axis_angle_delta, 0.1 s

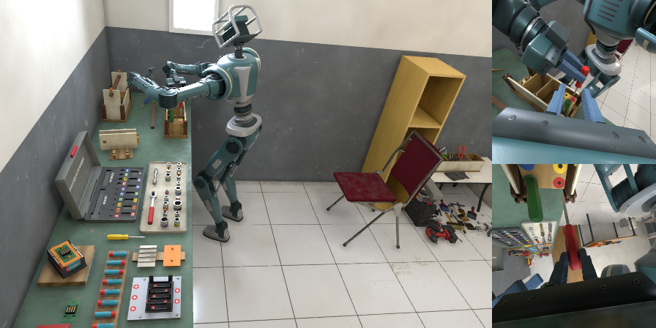R 274 198 248, -70 50 -51, -58 -81 0, 22. L 330 259 277, -47 -73 -50, -84 54 0, 31. Base. Camera -745 1898 1143, 26 -79 -56, -92 -39 11

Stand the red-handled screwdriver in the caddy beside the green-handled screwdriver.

right position: 0.0 0.2 -1.9; rotation: 0.35 0.67 -0.65 0.5; gripper: 0.0
left position: 0.0 0.0 0.0
base: 0.0 0.0 0.0
